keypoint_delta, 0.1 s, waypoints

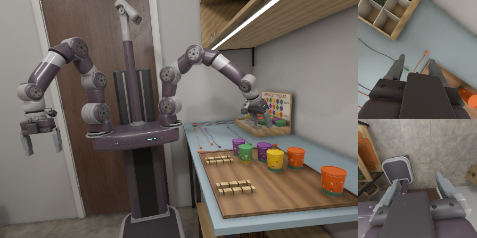R -541 217 676, 0 100 0, -99 0 -17, 94. L 395 231 887, 40 89 20, 43 0 -90, 65. Base. Camera 347, -2 20 98, 100 8 0

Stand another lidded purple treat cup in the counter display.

R500500500501499501501500501 L468500435491502487511502486 B500500500
